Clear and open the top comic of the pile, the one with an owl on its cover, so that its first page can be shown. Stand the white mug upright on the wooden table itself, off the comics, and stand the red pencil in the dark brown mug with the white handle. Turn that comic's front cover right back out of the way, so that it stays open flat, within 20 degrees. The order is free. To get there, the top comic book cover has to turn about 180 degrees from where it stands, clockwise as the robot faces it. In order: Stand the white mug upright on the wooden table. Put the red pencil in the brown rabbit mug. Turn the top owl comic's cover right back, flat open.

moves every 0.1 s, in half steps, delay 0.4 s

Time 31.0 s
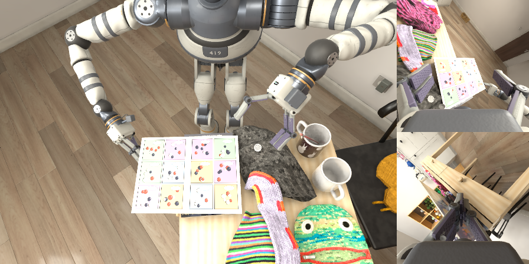C562 R425706342562535430534569564000e372651438 L521641326436549441426440530119e614622395

R489494554500500498540
R494496528500500498540
R498498509500498500540
R500500502500498500540
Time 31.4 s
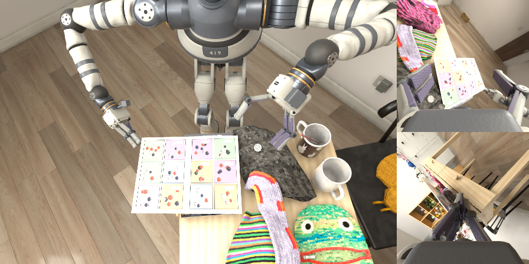C562 R420705358561535429534569564000e370641449 L521641326436549441426440530120e614622395

R502502500500500500540
R500500500500500500540
R500500500500500500540
R500500500500500500540
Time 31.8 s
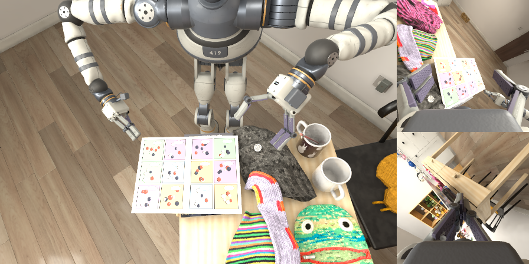C562 R419704362562535429534569564009e370638451 L521641326436549441426440530119e614622395

R500500500500500500540
R500500500500500500537
hold
hold
